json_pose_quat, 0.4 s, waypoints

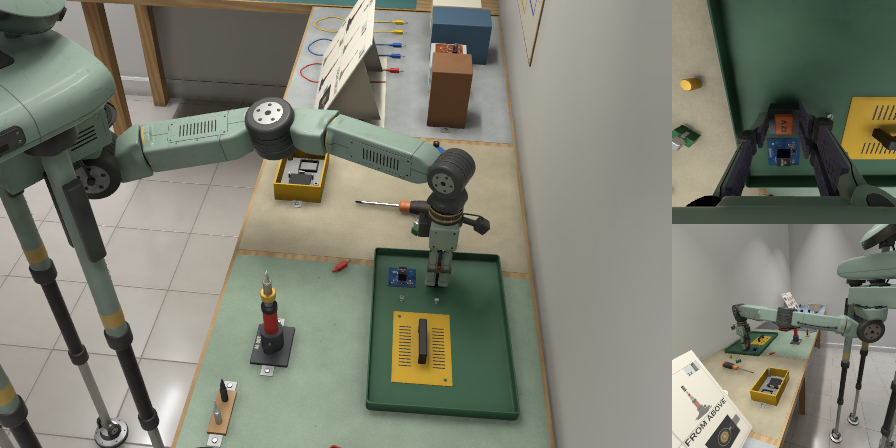R 575 -598 37, 0 0 -100, -82 -58 0, 37. Base. Camera -290 -1069 1038, 56 48 -67, 65 -76 0
{"arm": {"position": [0.575, -0.598, 0.037], "rotation": [0.000, -0.888, 0.460, 0.001], "gripper": 0.037}, "base": [0.000, 0.000, 0.000]}

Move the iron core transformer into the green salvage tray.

{"arm": {"rotation": [0.000, -0.888, 0.460, 0.002], "gripper": 0.051}}
